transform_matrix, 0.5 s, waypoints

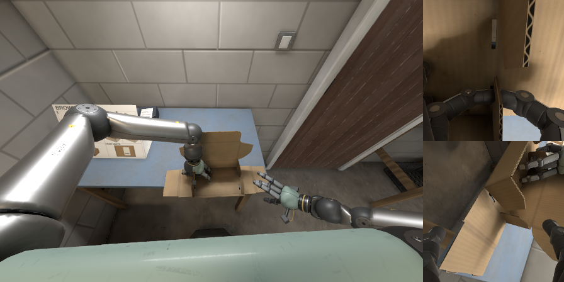R 323 -243 72, 49 67 -56, 32 46 83, 122, tips 0 -71 146, 23 102 129, 0 69 147, -23 103 129. L 438 66 19, -2 6 -100, 4 100 6, 0, tips 0 11 129, 23 -80 144, 0 -5 130, -23 -84 142. Base. Head -3 52. Camera 125 -4 707, 62 -3 -79, -5 -100 0
right matrix: -0.815 0.315 0.486 0.323 0.579 0.458 0.674 -0.243 -0.011 0.831 -0.556 0.072; gripper: 0.122; thumb: 0.000 -0.071 0.146; index: 0.023 0.102 0.129; middle: 0.000 0.069 0.147; ring: -0.023 0.103 0.129
left matrix: -0.999 0.044 -0.020 0.438 0.043 0.997 0.063 0.066 0.023 0.063 -0.998 0.019; gripper: 0.000; thumb: 0.000 0.011 0.129; index: 0.023 -0.080 0.144; middle: 0.000 -0.005 0.130; ring: -0.023 -0.084 0.142
base: 0.000 0.000 0.000
head: -0.054 0.906

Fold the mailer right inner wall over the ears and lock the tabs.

right matrix: -0.815 0.316 0.486 0.324 0.579 0.458 0.674 -0.244 -0.009 0.831 -0.556 0.071; gripper: 0.088; thumb: 0.000 -0.056 0.145; middle: 0.000 0.048 0.146; ring: -0.023 0.102 0.129
left matrix: -1.000 0.023 -0.009 0.438 0.021 0.990 0.138 0.067 0.012 0.138 -0.990 0.006; thumb: 0.000 0.002 0.123; index: 0.023 -0.078 0.145; middle: 0.000 0.011 0.120; ring: -0.023 -0.078 0.145
head: -0.057 0.904
